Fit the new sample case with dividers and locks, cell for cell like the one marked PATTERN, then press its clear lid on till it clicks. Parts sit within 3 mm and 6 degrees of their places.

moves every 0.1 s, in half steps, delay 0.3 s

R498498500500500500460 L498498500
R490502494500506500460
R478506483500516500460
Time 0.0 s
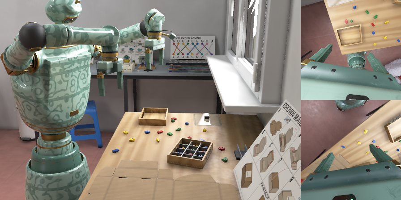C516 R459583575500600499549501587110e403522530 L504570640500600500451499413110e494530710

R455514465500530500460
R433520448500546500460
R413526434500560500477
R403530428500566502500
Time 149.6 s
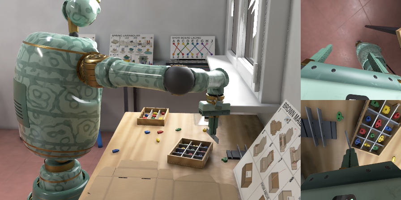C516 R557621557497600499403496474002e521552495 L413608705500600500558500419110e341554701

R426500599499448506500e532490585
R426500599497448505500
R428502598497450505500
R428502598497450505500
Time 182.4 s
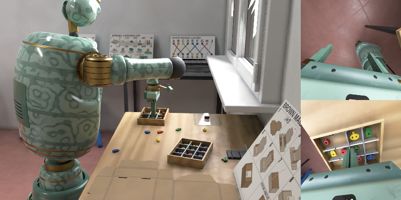C516 R500632643500600501484501401002e522559576 L413608705500600500558500419110e341554701

hold
hold
hold
hold
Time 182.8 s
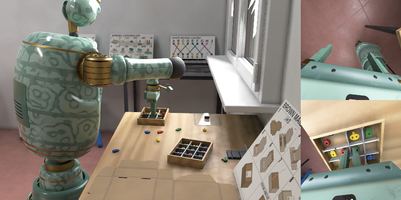C516 R500632643500600501484501401012e522559576 L413608705500600500558500419110e341554701

hold
hold
R500496498
R500482498
R501464496
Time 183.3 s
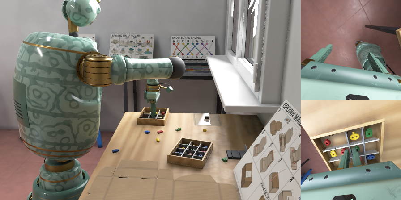C516 R500632643500600501484501401012e522559576 L413608705500600500558500419110e341554701

R509448475500508500500
R521444450500516500500
R537464418500526500500
R548488395498534500504
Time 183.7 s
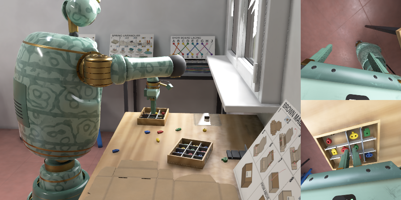C516 R501627643500600501484501401012e523557575 L413608705500600500558500419110e341554701

R551498384498538500500
R551500380498538502500
R552500379498538500500
R552500379498538500500
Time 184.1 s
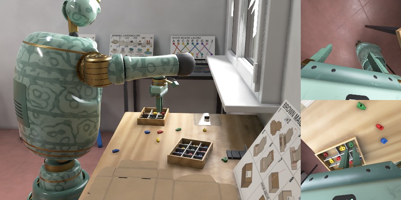C516 R509621625500600501464501407012e530552559 L413608705500600500558500419110e341554701

R552500379498538500500
R552500379498538500500
R552500379498538500500
R554502379498538500500
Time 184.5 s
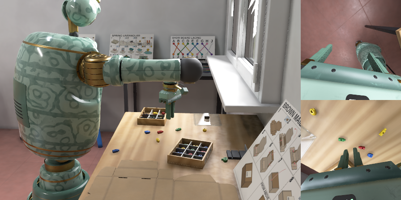C516 R521621600500600501440501420016e533552532 L413608705500600500558500419110e341554701

R557502382498540500500e454496398
R565502389498540500500
R578504400498540500500
R594506409498540498500
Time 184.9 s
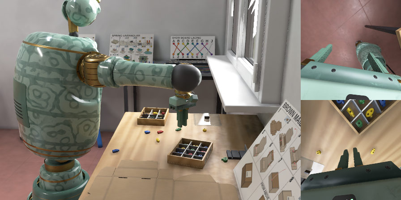C516 R533621575500600501420500440016e527553506 L413608705500600500558500419110e341554701

R608508426498540498500
R616508441498540498500
R622510450500540498500
R620510452500538498500
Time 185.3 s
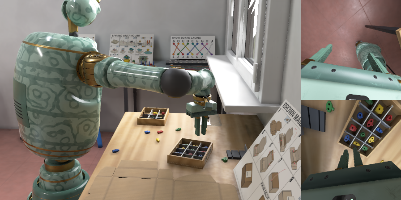C516 R550622555500600501406500466016e518553492 L413608705500600500558500419110e341553701

R613508456498536498500e530500551
R602508460498532498500
R578504472499524496500
R553502480499516496500
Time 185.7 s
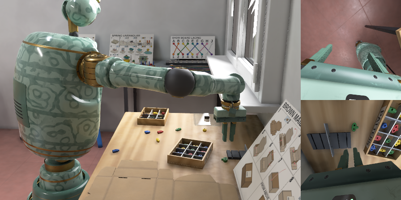C516 R575624545499600501400499493016e522554496 L413608705500600500558500419110e341553701

R526500490
R510500498
R502500500
hold
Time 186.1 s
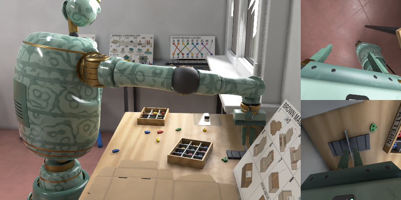C516 R590625540500600500400499509016e527555506 L413608705500600500558500419110e341554701

hold
R500514502
R500530502
R500536502
R500532500
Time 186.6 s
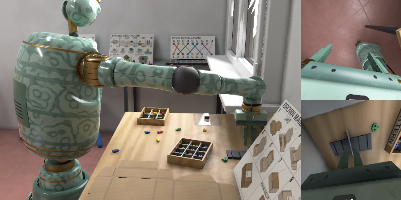C516 R590625540500600500400500509016e527555507 L413608705500600500558500419110e341554701

R500518500
R500506500
hold
hold
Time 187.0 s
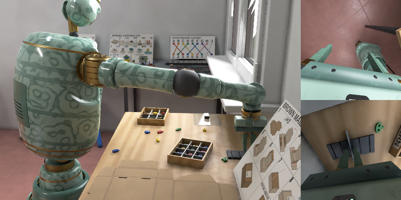C516 R591632541500600500400500509016e528558509 L413608705500600500558500419110e341554701

R500498500500500500484
hold
hold
R498500498
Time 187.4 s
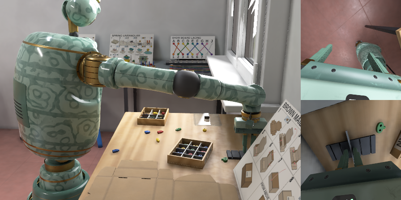C516 R591633541500600500400500509016e528559509 L413608705500600500558500419110e341554701

hold
hold
hold
R500482500
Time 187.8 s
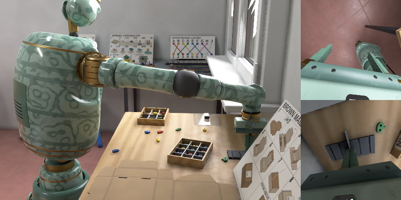C516 R591633541500600500400500509002e528559509 L413608705500600500558500419110e341554701

R496462501
R479444507500494502500
R458438516500486502500
R424458528501474504500
R394484539499464506500
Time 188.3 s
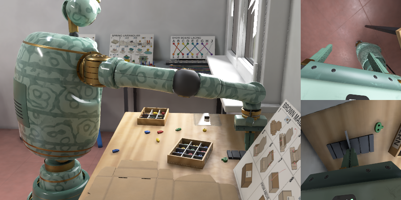C516 R590629541500600500400500509002e527557508 L413608705500600500558500419110e341554701

R379498544499460506500
R375500545500458508500
R376500549500456508500
R381500556500456508500e497494495
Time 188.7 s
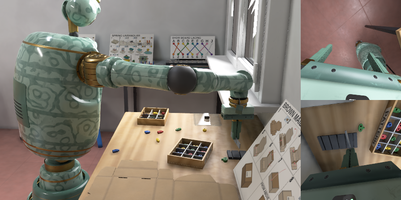C516 R576621546499600500400499492002e523553498 L413608705500600500558500419110e341554701

R393502570499456506500e516492525
R407500585497454507500
R423500602497454507500
R438502613497456507500
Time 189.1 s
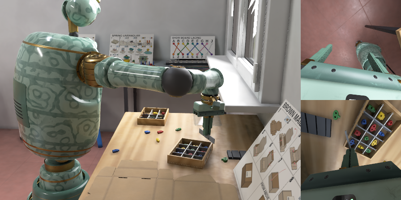C516 R550621556495600498408495462002e520552493 L413608705500600500558500419110e341554701

R447502617497458505500
R453502617497458505500
R453502619499458504500
R454502621498458502500
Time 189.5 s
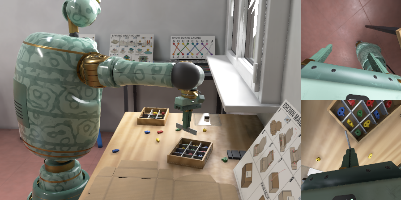C516 R533621576493600493426490434002e528551509 L413608705500600500558500419110e341554701

R455502619498458502500e500494635
R456502621497458503500
R456500621498458500500
R455502619498458500500
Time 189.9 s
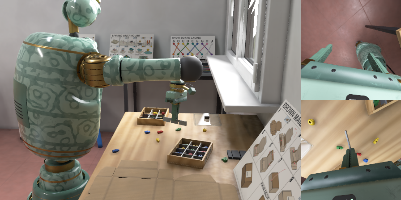C516 R523621600493599488449486415002e533551536 L413608705500600500558500419110e341554701

R455502619498460500500
R457502618496460501500
R459500610498462500500
R465500598498466498500
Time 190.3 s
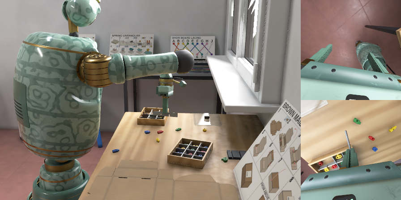C516 R513622625496598483478483404002e528550565 L413608705500600500558500419110e341554701

R475506571500474498500
R485512542502484500500
R496510519502492500500
hold
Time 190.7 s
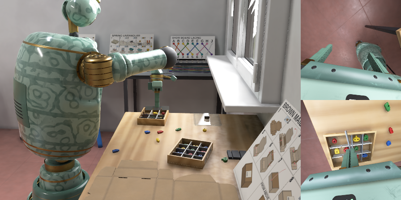C516 R504622648500598479505479402002e513551589 L413608705500600500558500419110e341554701

hold
hold
hold
hold
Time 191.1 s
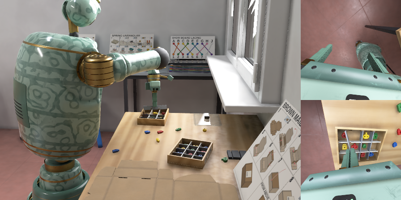C516 R502624654502598479513479403002e507553595 L413608705500600500558500419110e341554701

hold
R498500498
R498504498502502500500
R498506498
R499508496
R500508498500508500500
